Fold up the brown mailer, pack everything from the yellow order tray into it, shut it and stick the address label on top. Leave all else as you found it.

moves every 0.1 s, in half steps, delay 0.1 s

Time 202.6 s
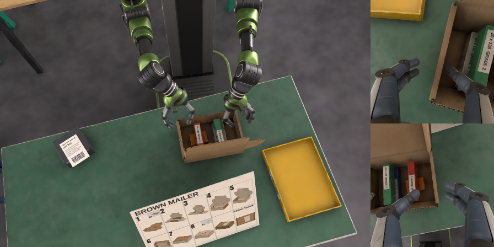C569 R477823375503588453400499491050t500466646i512533647m488533647e436790482 L540836383523590464406511468051t500535645i512467646m488467647e547791495

R479562484508510516500 L519418515476522515500
R491556486505506514500 L528436503472530511500
R500552490503506512500 L534458488468536509500
R503550490504504511500 L536468482468538506500
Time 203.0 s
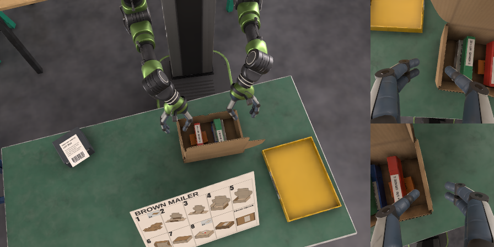C569 R474831373494590456400491496050t500466646i512533647m488533647e437791479 L543825384512586451402502479050t500534645i512467646m488467647e546790500

R504550488504504511500 L536472479468538506500
R504548488504504511500 L536472479468538506500
R503544490503504510500 L534472478471536505500
R503538492504504508500 L531476476475532503500
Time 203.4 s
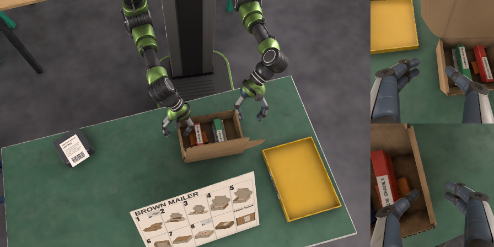C569 R475840371487590459401485498050t500466646i512533647m488533647e438791476 L548820381497576435400496501050t500534645i512467646m488467647e545790499

R504528495 L524484468482524501500
R501518498502502504500 L518490463486518499500
R500510500 L514494458490514497500
R498506499 L513496460490514497500
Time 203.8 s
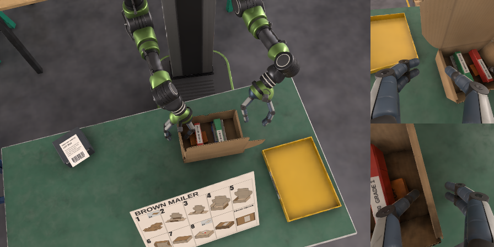C569 R475845370483590461402482500050t500466646i512533647m488533647e439790473 L552817374486568428401497516050t500534645i512467646m488467647e547791491

R500506500 L514496458491512496500
R501506498502500501500 L514496458490512497500
R501508498 L513496457491512498500
R501508498500500503500 L513496457491512498500
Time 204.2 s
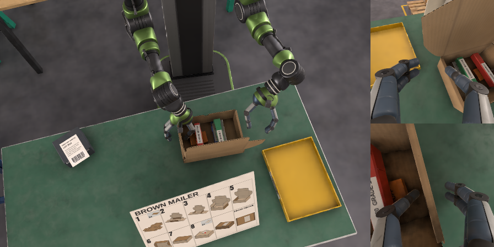C569 R475846369483591461402481499050t500466646i512533647m488533647e439790472 L554817367482564426403499524050t500534645i512467646m488467647e550790484

R500508500 L513496457491512496500
R500508500500502503500 L513498457491512496500
R499510502 L513496457491512496500
R500512500 L513496457492512497500
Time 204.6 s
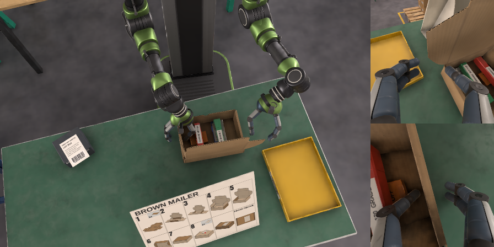C569 R476846369482590461402480500049t500467645i512533647m488533647e439790472 L556816359477561424405503530050t500534645i512467646m488467647e553789476

L506496459492512497500
R498514499 L492498461492510497500
R497514500t500497501 L463498469
Rt500496501 L436498482
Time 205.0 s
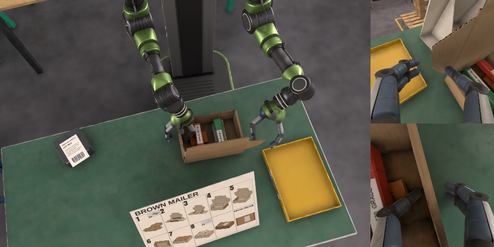C569 R476847369482591461402481500047t500469645i512533647m488533647e440790472 L557816354474558423407505535050t500534645i512467646m488467647e555788471

Rt500495501 L431494518
Rt500494501 L439492554
Rt500493502 L444490580
R496512502501502506500 L437490586
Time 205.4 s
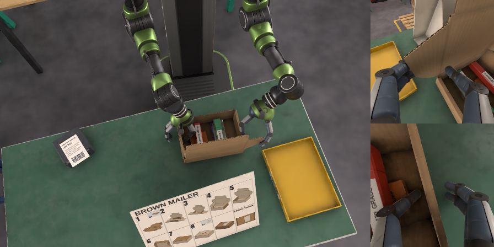C569 R476847369483591461402481500047t500469645i512533647m488533647e440790472 L545815358474558423407506536051t500534645i512467646m488465647e551789477

Rt500492502 L416490567499502502500
L401492540m500504500
Rt500491502 L393496502m500507499
L397500470m500509499
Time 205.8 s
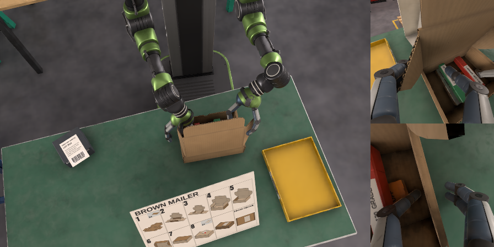C569 R476847369482590461402481500047t500469645i512533647m488533647e440790471 L532814367474558422407506536058t500534645i512458647m488461647e548790488

Rt500490502 L415504443i500510500m500510499
Rt500488502 L437506432i500519499m500508499
L462504441500502500500i500521499m500503500
Rt500488501 L484502468i500516498m500498500
